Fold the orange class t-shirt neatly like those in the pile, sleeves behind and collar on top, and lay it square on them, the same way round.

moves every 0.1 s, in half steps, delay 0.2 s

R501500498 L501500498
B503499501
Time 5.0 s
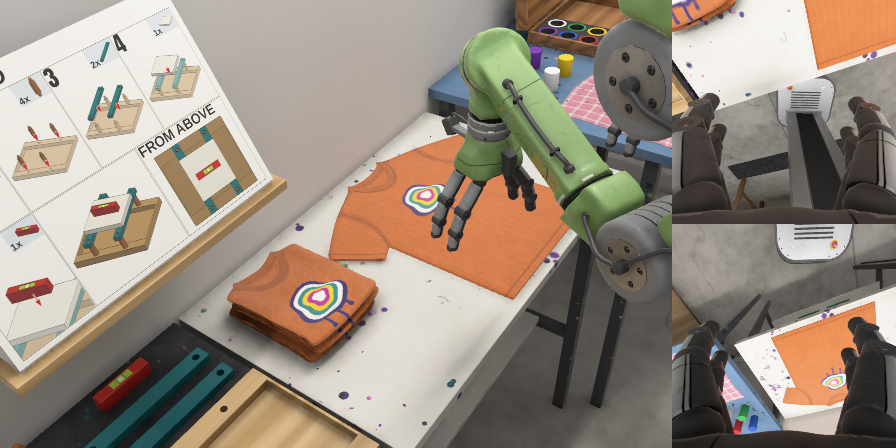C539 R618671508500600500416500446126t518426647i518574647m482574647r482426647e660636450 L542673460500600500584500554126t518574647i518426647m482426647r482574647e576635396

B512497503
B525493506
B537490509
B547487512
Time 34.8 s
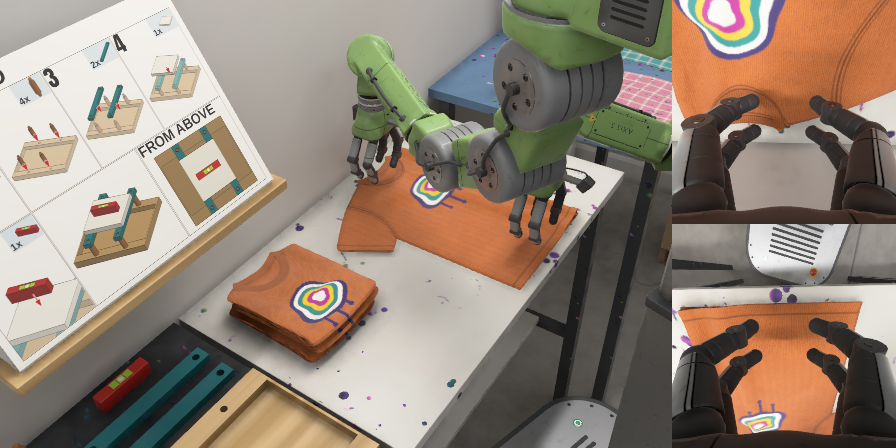C539 R574719507500600500440500420050t519467646i518533646m482533646r482467647e649679504 L503720561500600500439500421050t519533646i518467647m482467646r482533646e536668493

R494528486 L492526488
R494526489 L494526489
R494526489 L494526489
R494524489 L494526489
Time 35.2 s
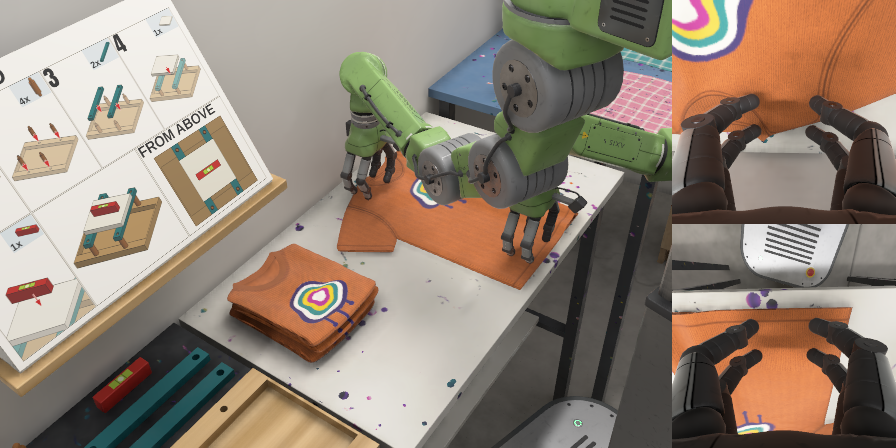C539 R571725502500600501439501420050t519467646i518533646m482533646r482467647e645682505 L500726557500600500439500421050t519533646i518467647m482467646r482533646e536671489

R497516492 L497516492
R498506496
L501498499
hold
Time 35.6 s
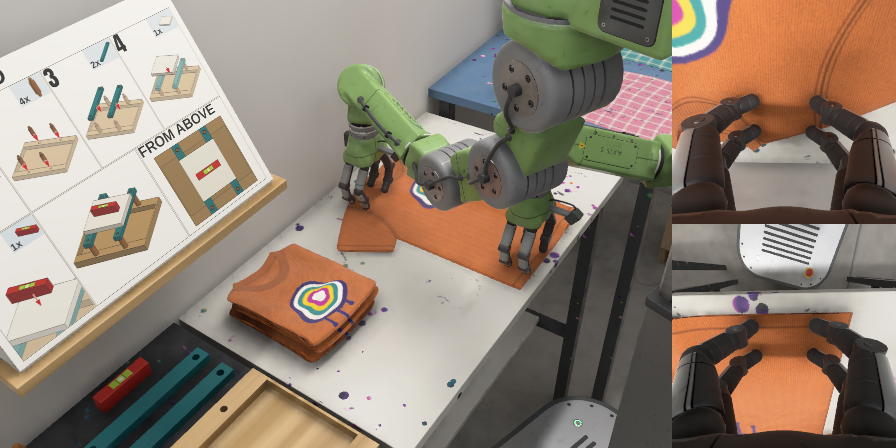C539 R570729501500600500440501420050t519467646i518533646m482533646r482467647e645684505 L499730555500600500439500421050t519533646i518467647m482467646r482533646e535673487

hold
hold
hold
L503500500
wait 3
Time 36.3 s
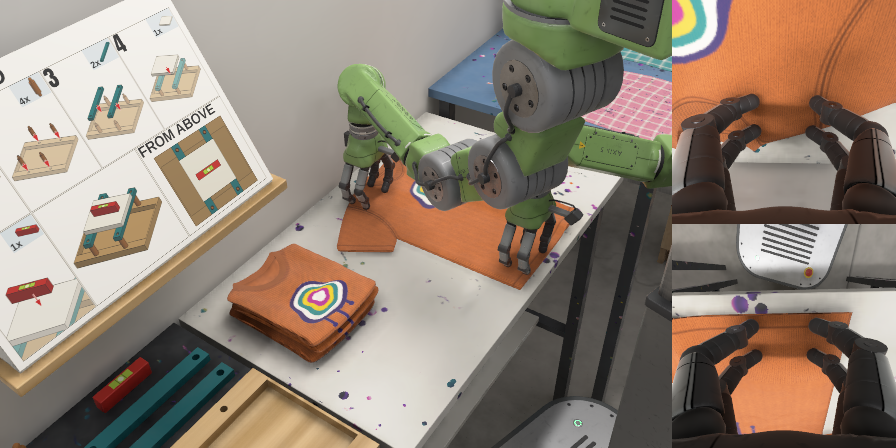C539 R570729501500600500440500420050t519467646i518533646m482533646r482467647e645684505 L499730555500600500439500420050t519533646i518467647m482467646r482533646e535673487

hold
R501502499 L501500499
R501504499 L501502499
R501506499 L501504499
R500506500
R500506500
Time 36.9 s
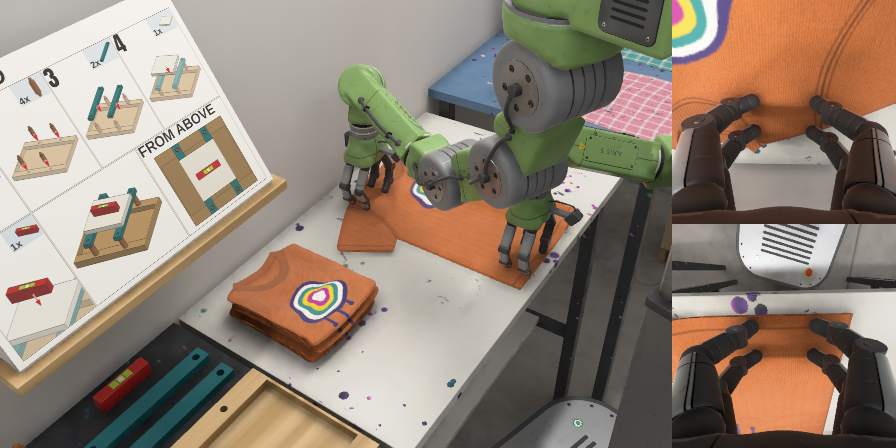C539 R570730501500600500440500420050t519467646i518533646m482533646r482467647e645684505 L499730555500600500439500420050t519533646i518467647m482467646r482533646e536673487

R500506500 L500504497
hold
Ri500500501
R501504501 L501504499
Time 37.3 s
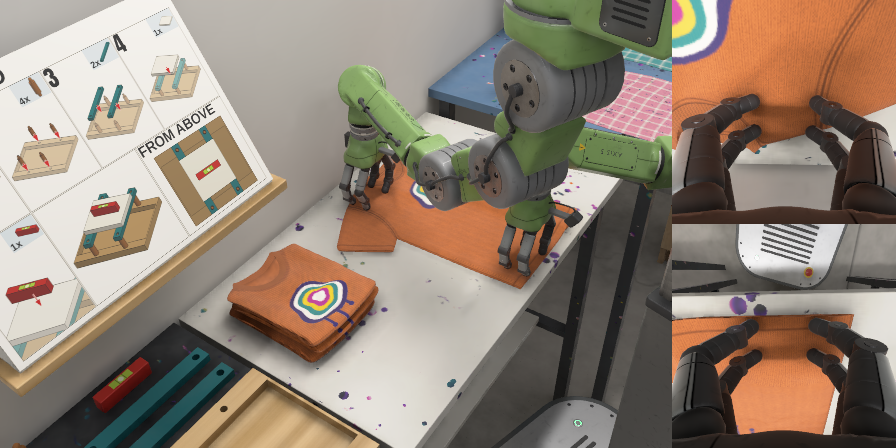C539 R570731501500600500440500420050t519467646i518533646m482533646r482467646e645684505 L499731555500600500439500420050t519533646i518467646m482467646r482533646e535673487

Rt499499501m500500501 L501506499m500501501
hold
R501504499m500499501 Li500499501m500500501
L500504497
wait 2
Rt500500499
Rt500505499i500495500m500495500r500504500 Lt500496500i500504500m500505500r500496500
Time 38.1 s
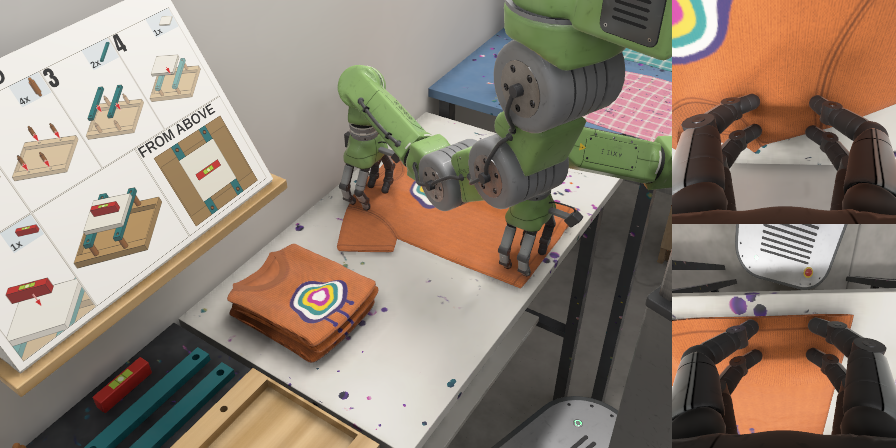C539 R570730501500600500440500420050t518467647i518533647m482533647r482467646e645684505 L499731555500600500439500421050t519533646i518467647m482467647r482533646e535673487

Rm500494500r500505500 Lt500495500i500505500r500495500
Ri500495500 Li500505500m500506500
Rt500504500i500495500m500494500r500505500 Lt500495500i500505500m500506500r500495500
R503504500t500504500i500495500m500494500r500505500 Lt500495500i500505500m500506500r500495500
Rt500504500i500495500m500494500r500505500 Lt500495500i500505500m500506500r500495500
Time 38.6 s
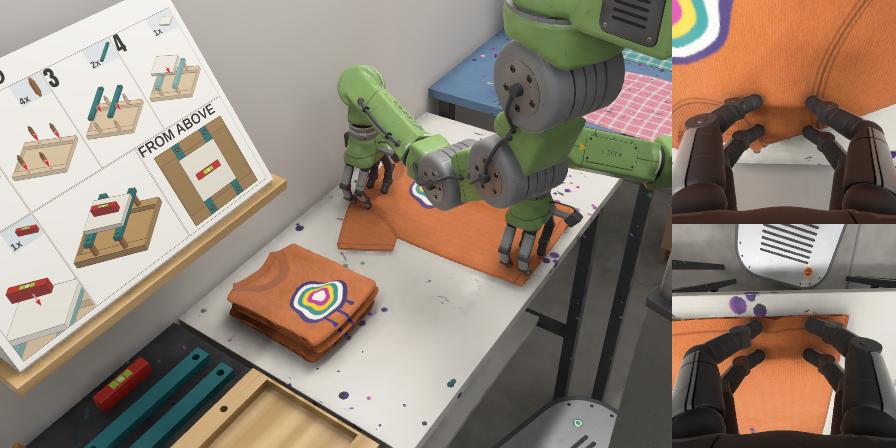C539 R570730501500600500440500420042t518471646i518529647m482529647r482470647e645684505 L499731555500600501439500421043t519529646i518470647m482471647r482529646e535673487

Rt500504500i500495500m500494500r500505500 Lt500495500i500505500m500505500r500495500
Rt500504500i500495500m500494500r500505500 L503506497t500495500i500505500m500505500r500495500
Rt500504500i500495500m500494500r500505500 Lt500495500i500505500m500505500r500495500
R501506499t500504500i500495500m500495500r500505500 Lt500495500i500505500m500505500r500495500
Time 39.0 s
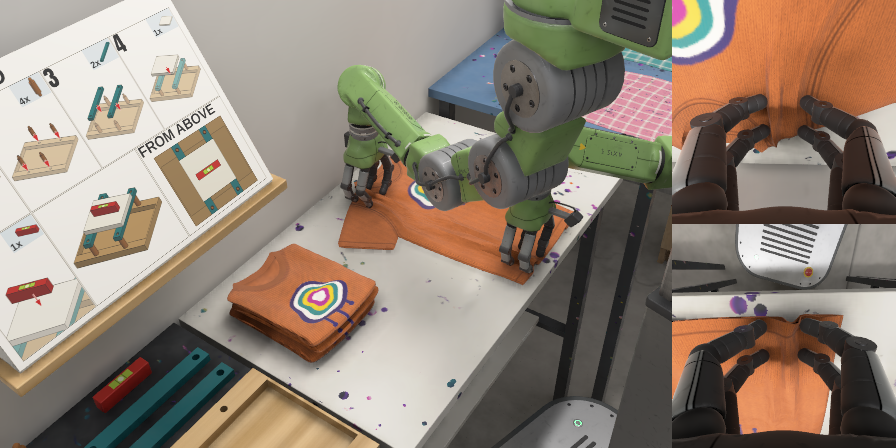C539 R570730501500600500440500420032t518476646i518524647m482523647r482475646e645684505 L499731555500600500439500420032t519523646i518475646m482477647r482524646e535673487

Rt500504500i500495500m500495500r500505500 Lt500495500i500504500m500505500r500495500
Rt500504500i500495500m500495500r500505500 Lt500495500i500504500m500505500r500495500
R503504500t500504500i500496500m500495500r500505500 Lt500496500i500504500m500505500r500495500
Rt500504500i500496500m500495500r500505500 Lt500496500i500504500m500505500r500495500
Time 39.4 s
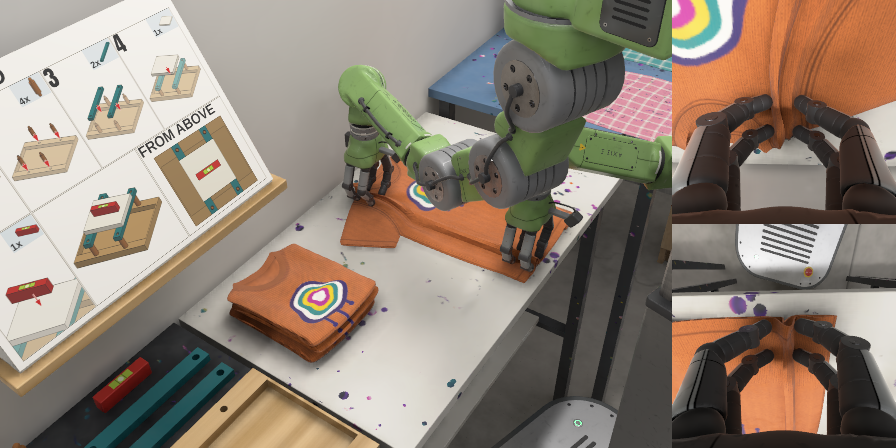C539 R570731501500600500440500420021t518481646i518518646m482516647r482481646e645684505 L499731555500600500439500420020t519517646i518481646m482482647r482517646e535673487

Rt500504500i500496500m500495500r500505500 Lt500496500i500504500m500505500r500495500
Rt500504500i500496500m500495500r500505500 L500504497t500496500i500504500m500505500r500495500
Rt500504500i500496500m500495500r500505500 Lt500496500i500504500m500505500r500495500
R501506499t500504500i500496500m500495500r500505500 L500506497t500496500i500504500m500505500r500495500
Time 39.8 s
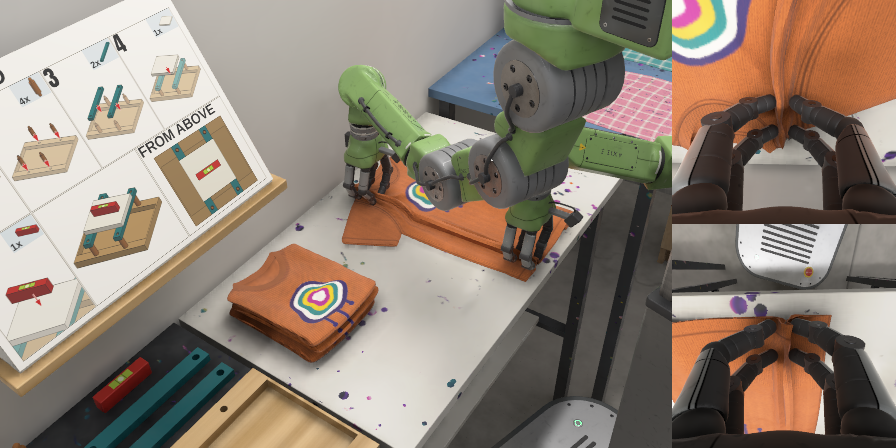C539 R570730501500600500440500420012t518486646i518514646m482512647r482486646e645684505 L499731555500600500439500420011t519512646i518485646m482487646r482512647e535673487

Rt500504500i500496500m500495500r500505500 Lt500496500i500504500m500505500r500495500
Rt500504501i500496501m500494500r500505500 Lt500495500i500504500m500506499r500494499
R503506500t500504500i500495500m500499499r500501499 L500506497t500495500i500505500m500501499r500493499
R503506500t500505500i500494500m500499499r500501499 Lt500494500i500506500r500498499
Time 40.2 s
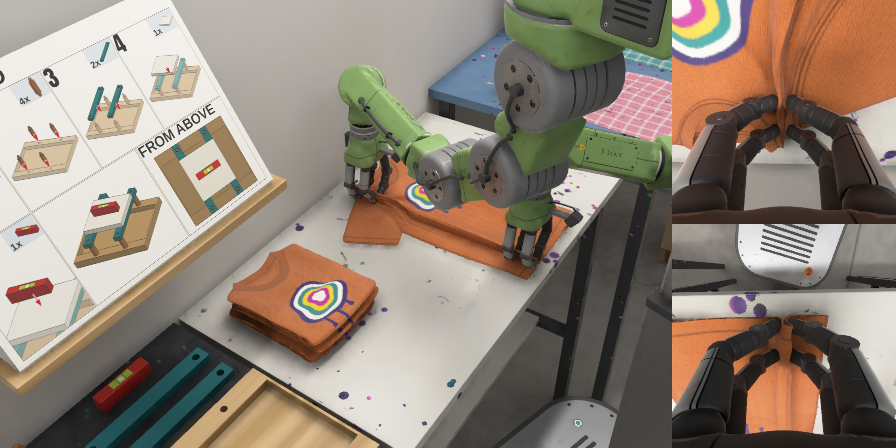C539 R570730501499600501440500420004t518490646i518510647m482509647r482489647e645684505 L499730555500600500439500421004t519508647i518488647m482489647r482509648e535673488

Rt501506499i500493499 L500506497t500497499i500504499m500505498r500494498
R503504500t501508496i500488494m500488495r500512495 Lt500487494i500518492m500520492r500481491
Rt500517491i500475486m500475487r500525488 Lt500479487i500530483m500532483r500470482
Rt500525485i500465477m500466479r500534480 L501504496t500475485i500536478m500537478r500464477
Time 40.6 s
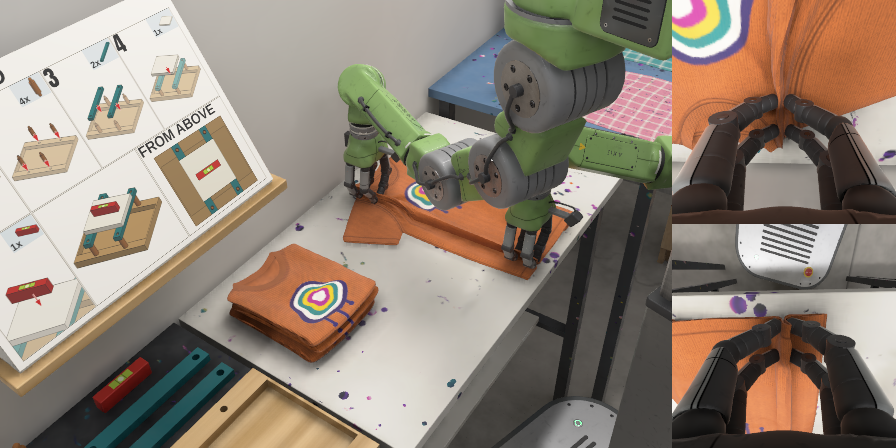C539 R570730501500600500440500420001t518492648i518509648m482508647r482488647e645684505 L499730555500600500439500420003t519506648i518488648m482489647r482508647e535673488

R501504499m500466478r500534479 Lt500475485
hold
R501506499r500534480 L501504499
L501506499
hold
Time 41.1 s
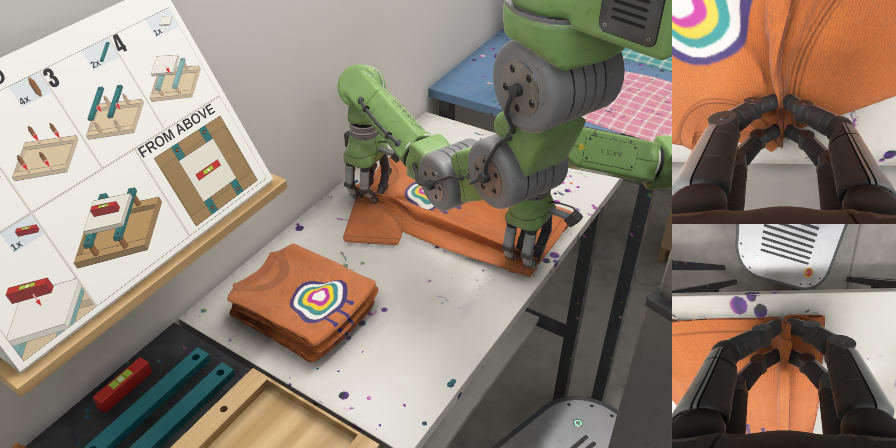C539 R570730501500600500440500420000t518492647i518508647m482506646r482490646e645684505 L499730555500600500439500421001t519505647i518488647m482490647r482508647e535673487

R503504500
hold
hold
R501506499
L503504497
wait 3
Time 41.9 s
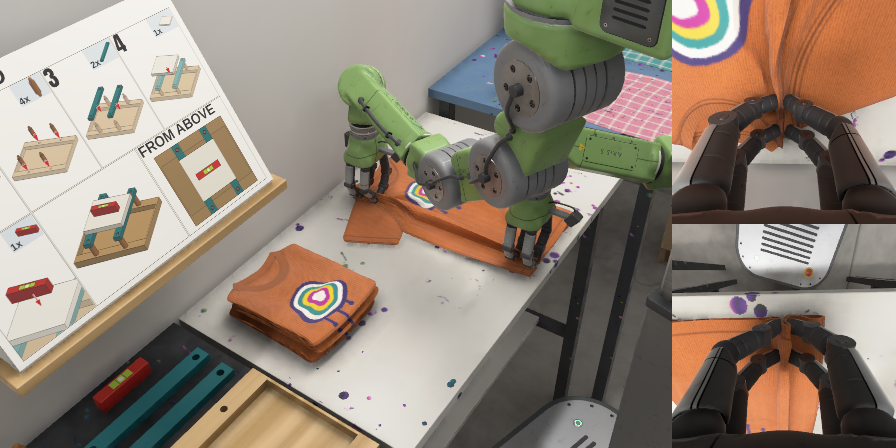C539 R570730501500600500440500420000t518492647i518508647m482507646r482490646e645684505 L499730555500600500439500420001t519505647i518488647m482490647r482508647e535673488

R501504499
hold
hold
hold
hold
R503506500
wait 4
R504500501 L503500500
R506494505 L504494504
R507488507 L506488505
R507484507 L506484508
R509484505 L507482507
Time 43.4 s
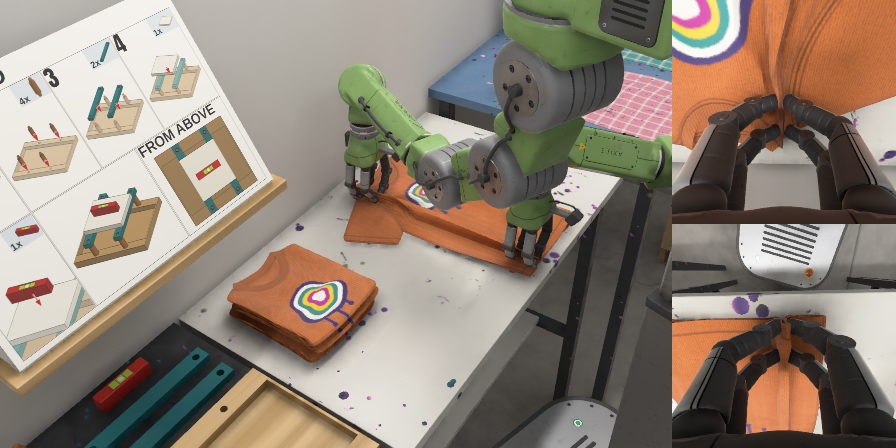C539 R570730501500600500440500420000t518493647i518508647m482507646r482490646e645684505 L499730555500600500439500420001t519505647i518488647m482490647r482508647e535673488

R509484505 L506480508
R512482511 L510478512
R516476518 L515474519
R519472523500500503500 L518472522
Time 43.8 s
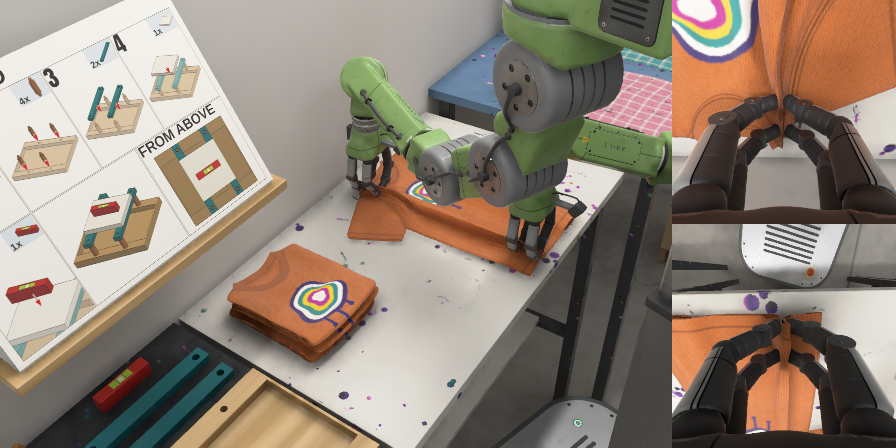C539 R572727503500600500440500420000t518493647i518508647m482507646r482490646e646683505 L500727557500600500439500421001t519505647i518488647m482490647r482508647e536671489

R519472523 L519470523
R519474520 L521470522501500501500
R519472520501500501500 L519472520
R518472522 L517472520
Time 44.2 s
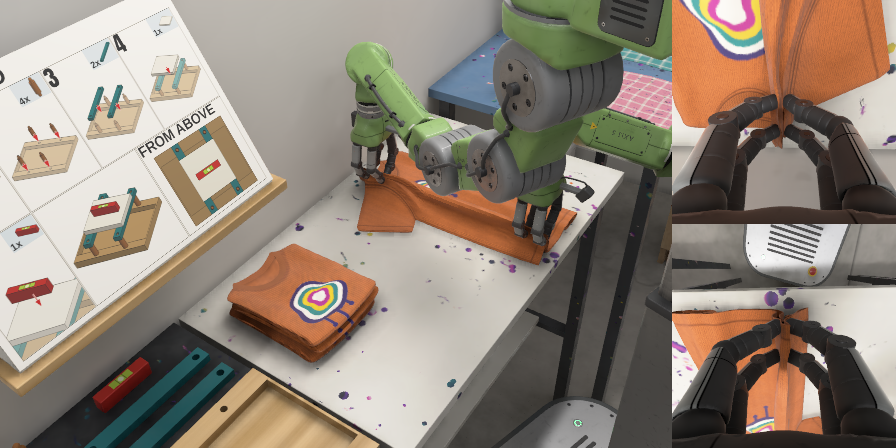C539 R575722507498600500440499420000t518493647i518508647m482507646r482490646e650681504 L503722562500600500439500420001t519505647i518488647m482490647r482508647e536669492

R518472522500500503500 L518470522
R519474523 L518470522501500501500
R521474522501500501500 L518472522
R519472520501500501500 L518470522
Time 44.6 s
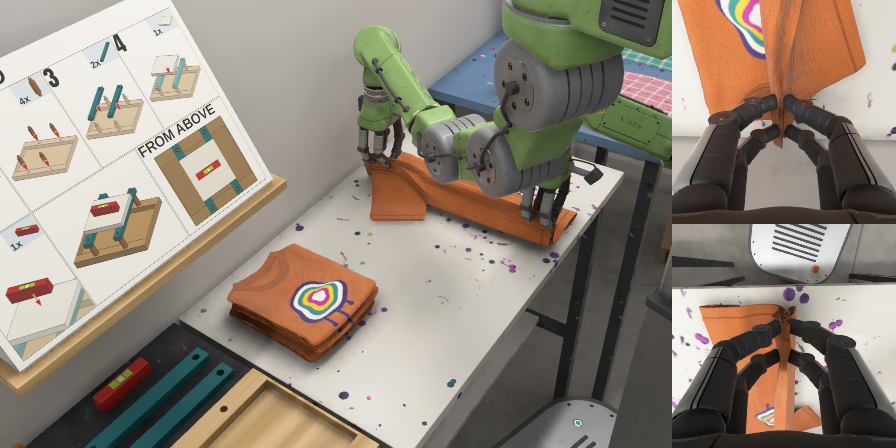C539 R579716512497600500440498420000t518493647i518508647m482507646r482490646e653678503 L507716567499600501439500420001t519505647i518488647m482490647r482508647e537666496

R518472522 L519470520501500501500
R518472522501502501500 L518470522
R518474522501502501500 L518472522
R518472522500500503500 L518472522
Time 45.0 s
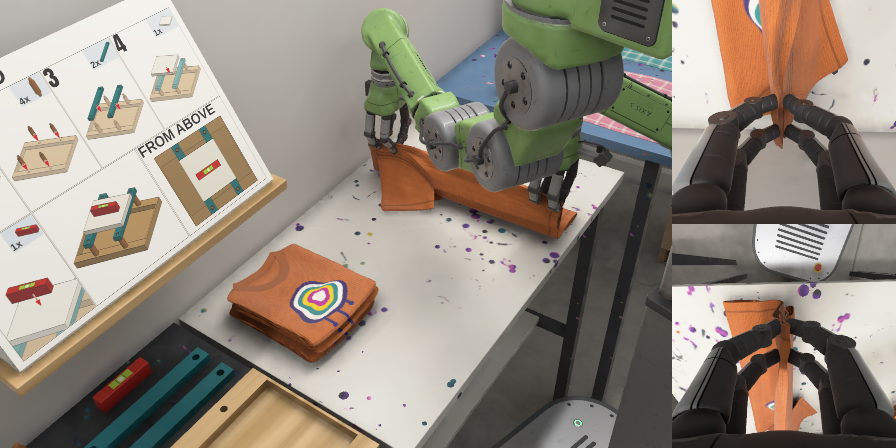C539 R583710517496600500440497420000t518493647i518508647m482507646r482490646e656674500 L511710571498600501439500420001t519505647i518488647m482490647r482508647e538662500

R519472520500500503500 L516472520501500501500
R519472520 L519470520
R519474520501500501500 L519470520
R518474522501500501500 L518470522501500501500
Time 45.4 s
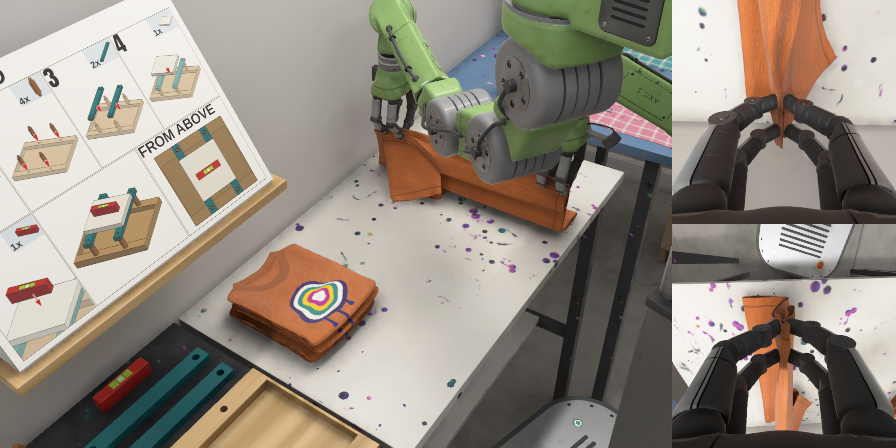C539 R586704522494600500439496421000t518493647i518508647m482507646r482490646e657671497 L514705576498600502439500420001t519505647i518488647m482490647r482508647e539658504

R518472522501500501500 L516472520
R518472522501500501500 L518470522501500501500
R518472522502500504500 L516472520
R518472522 L516470520
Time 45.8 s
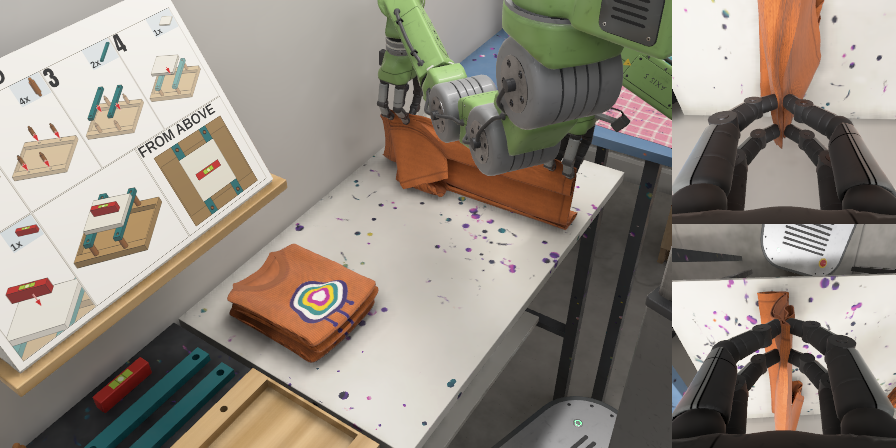C539 R590699527492600501439496421000t518493647i518508647m482507646r482490646e658667494 L518699581497600502439500420001t519505647i518488647m482490647r482508647e541654508

R517476520 L516472518501500501500
R509486511501500501500 L512482511
hold
L500498497
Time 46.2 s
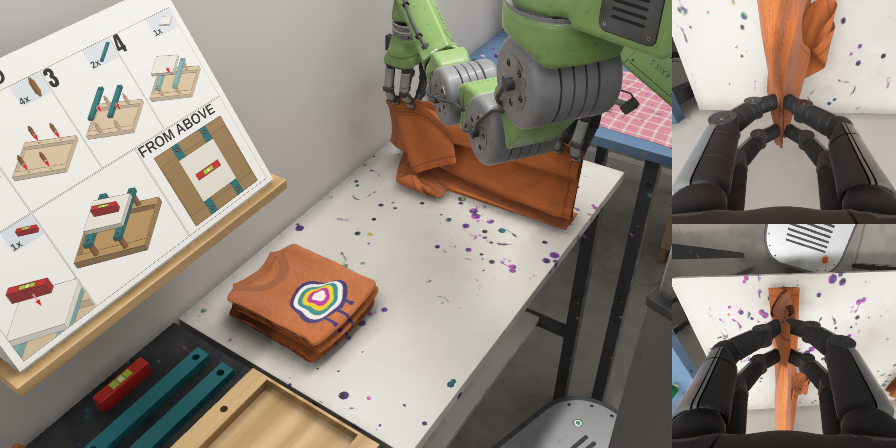C539 R594694532490600501440495420000t518493647i518508647m482507646r482490646e657664491 L521693586496600503440500420001t519505647i518488647m482490647r482508647e542649512

hold
hold
hold
hold
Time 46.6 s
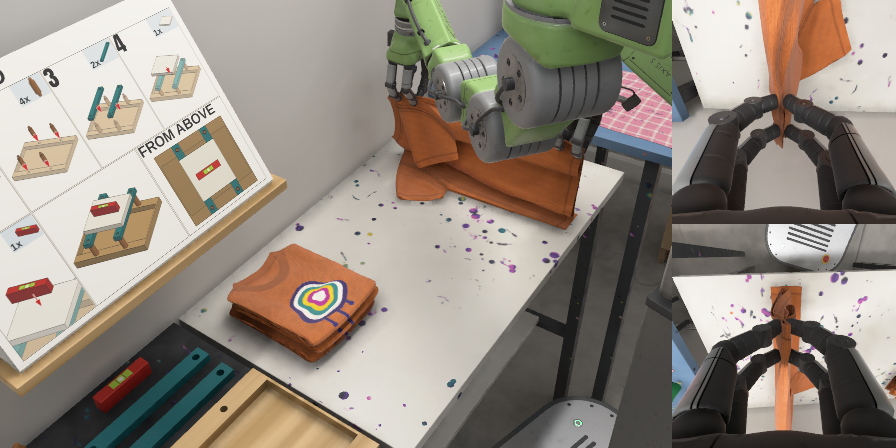C539 R594693532490599501440495420000t518493647i518508647m482507646r482490646e656664491 L522692587496600503440500420001t519505647i518488647m482490647r482508647e542649512

L498498496
hold
hold
hold
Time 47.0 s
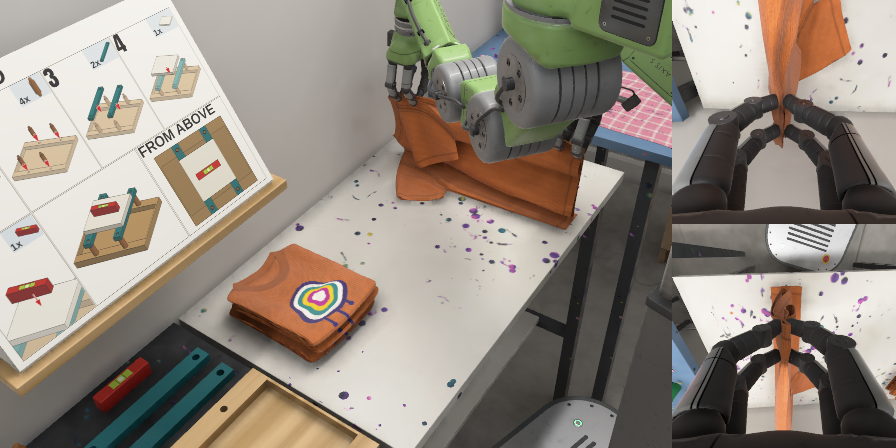C539 R594693532490599501440495420000t518493647i518508647m482507646r482490646e656664491 L522692587496600503439500420001t519505647i518488647m482490647r482508647e542649512

R501498499
hold
hold
hold
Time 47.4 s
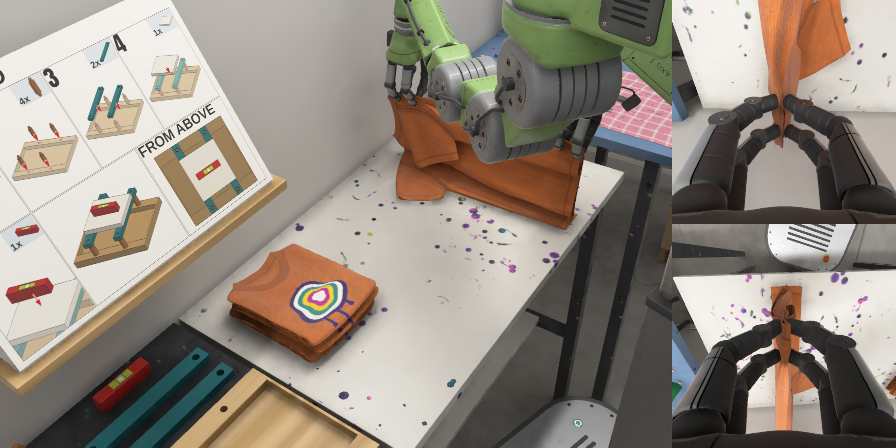C539 R594693532490599501440495420000t518493647i518508647m482507646r482490646e656664491 L522692586496600503439500420001t519505647i518488647m482490647r482508647e542649512

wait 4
Le497512506
Re496502502 Le499522507
hold
Re499496501 Le497514506
L500500497
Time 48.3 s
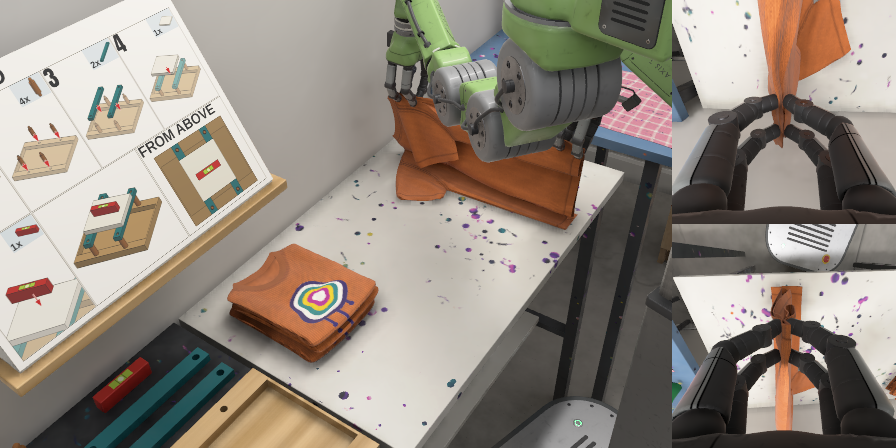C539 R594693532490599501440495420000t518493647i518508647m482507646r482490646e656665491 L522692586496600503439500420001t519505647i518488647m482490647r482508647e542651513

Re500498500 Le497512506
hold
R500500497
R495504490500500497500 L495504490500500497500
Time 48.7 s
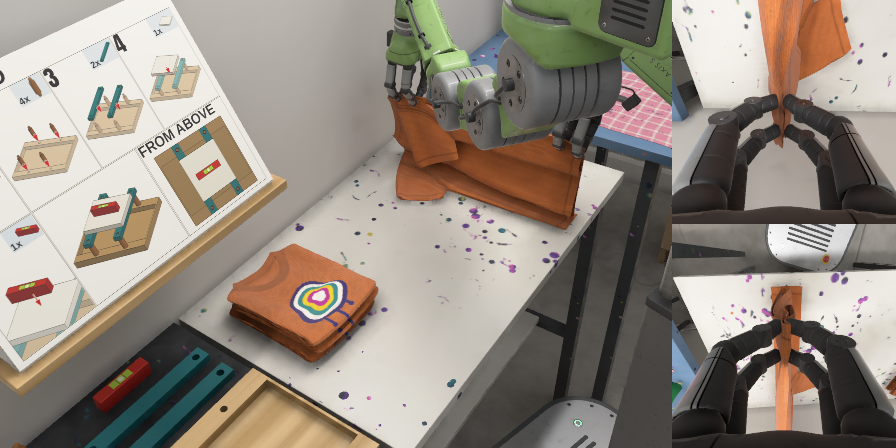C539 R594693532490599501440495420000t518493647i518508647m482507646r482490646e656664491 L522692587496600503439500420001t519505647i518488647m482490647r482508647e542654513

R489506482500500494500 L489508482503500494500
R485508478501500493500 L485512478502500491500
R483508477503500494500 L483514477502500491500
R483510477500500494500 L483514477501500493500
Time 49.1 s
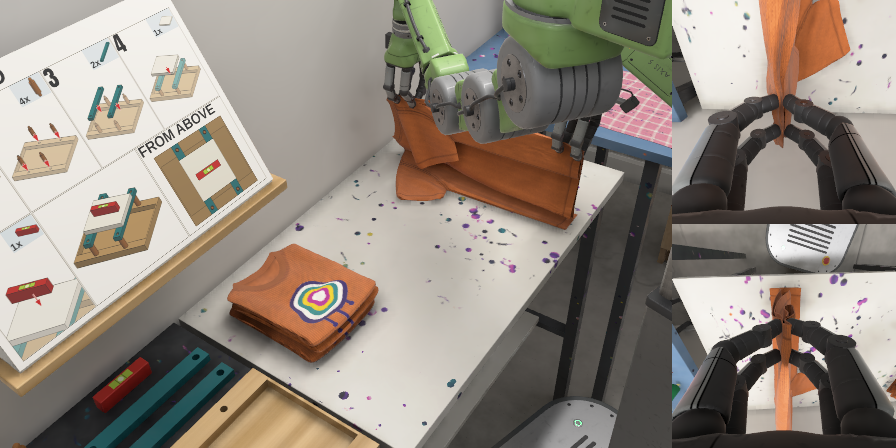C539 R593694531492600501440496420000t518493647i518508647m482507646r482490646e656664492 L521693585498600504440501420001t519505647i518488647m482490647r482508647e541655512

R486510477500500494500 L485514478501500493500
R488514478501500493500 L486516479504500493500
R488518478504500493500 L485520478505500494500
R486522479505500494500 L488524478507500495500
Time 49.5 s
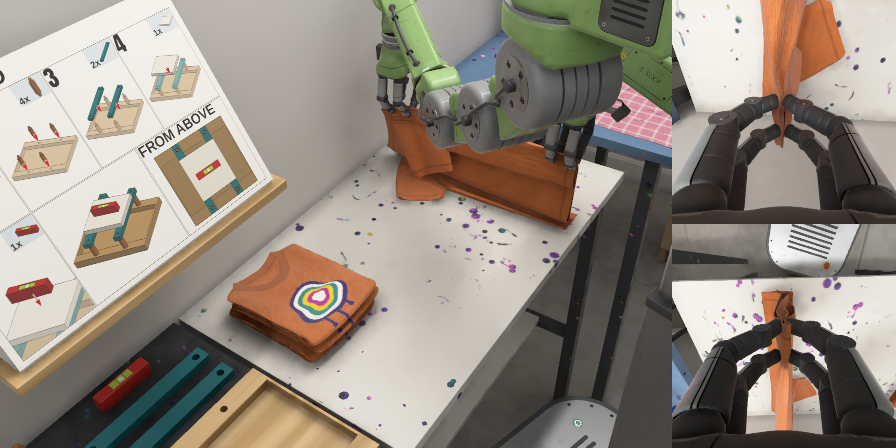C539 R590696527496600502439499420000t518493647i518508647m482507646r482490646e656664496 L518696582503600505440505420001t519505647i518488647m482490647r482508647e538659509

R486524479504500496500 L486524479506500497500
R486526479504500496500 L486526479506500497500
R488526478504502496500 L485526478506500497500
R486526477507500495500 L485526478505500494500
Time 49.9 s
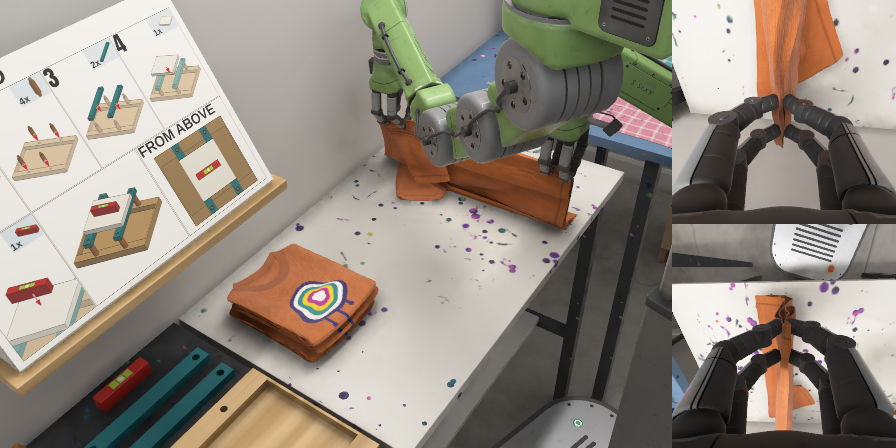C539 R588700523501600505440504420000t518493647i518508647m482507646r482490646e655666499 L515701578507599509440511421001t519505647i518488647m482490647r482507647e536664504

R485524478507500495500e489504512 L486524479505500494500
R486524479504500496500 L486524479507500495500
R486526479504500496500 L486526479507500495500
R486526479504500496500 L486526479506500497500r500465477
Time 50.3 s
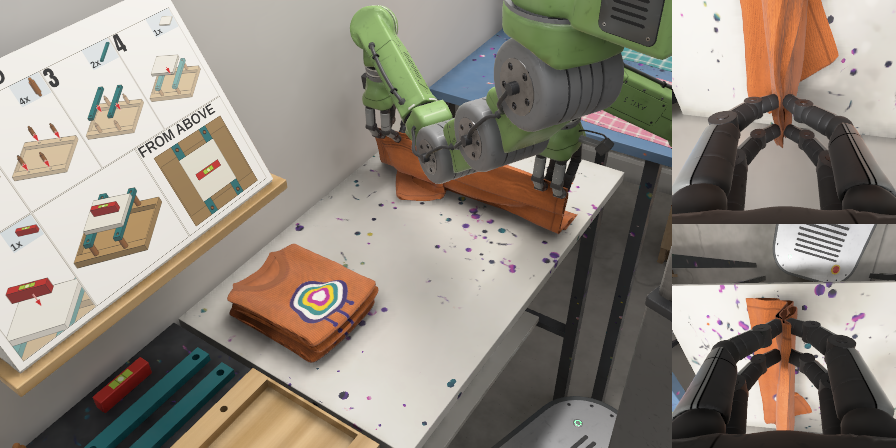C539 R585705519504600509440510421000t518493647i518508647m482507646r482490646e653669502 L512706574510599512440516421001t519505647i518488647m482490647r482507647e535669498

R486524479504500496500 L486526479506500497500m500536477
R486524479504500496500e483504506 L486524479507500495500
R486524479505500494500e482502505 L486526479507500495500
R486526479505500494500e480500504 L486526479507500495500
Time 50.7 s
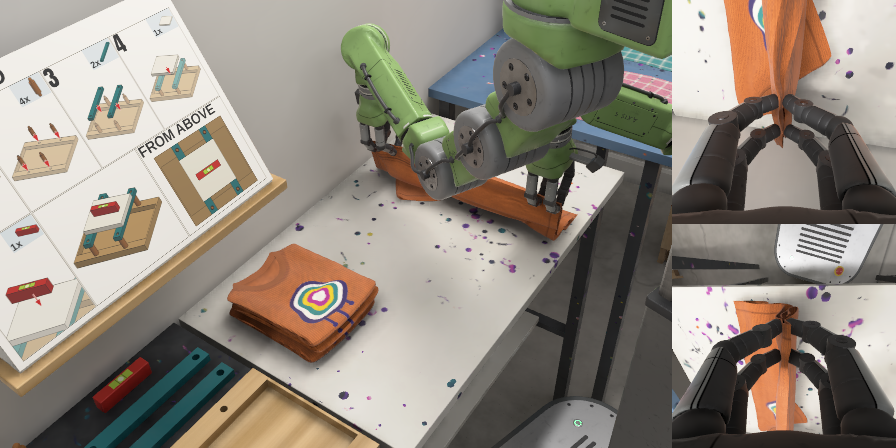C539 R581711515509599512440515421000t518493647i518508647m482507646r482490646e650671504 L509712570513598517441521422001t519505647i518488647m482490647r482507647e534673493

R488526481504500496500e480500504 L486526479506500497500
R486520479506500497500 L488520481506500497500
R488518481 L488516481504500496500
R488516481504500498500 L488516481504500496500
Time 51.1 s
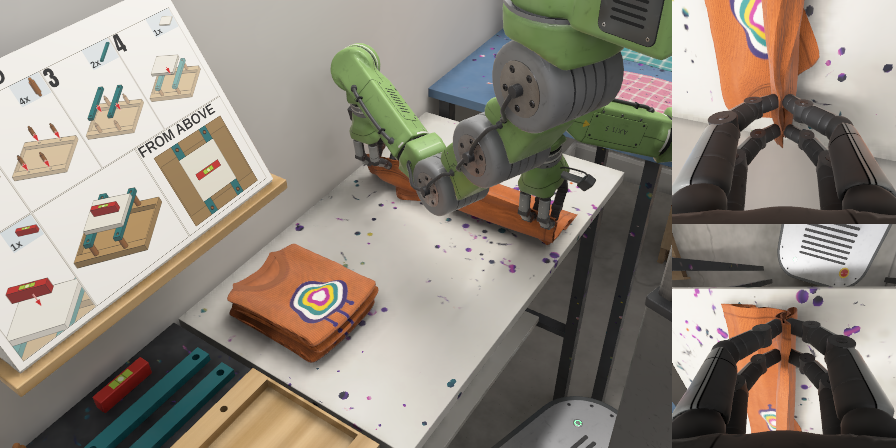C539 R578717512513598516441520422000t518493647i518508647m482506646r482490646e646671505 L506718566516596521442527423001t519505647i518488647m482490647r482507647e534676488

R489516482504500498500e482500499 L488516481504500498500
R489516482504500496500e479496500 L489516482504500498500
R488516481504500496500e477496498 L489516482504500498500
R488516481504500498500e479500497 L488516481503500497500
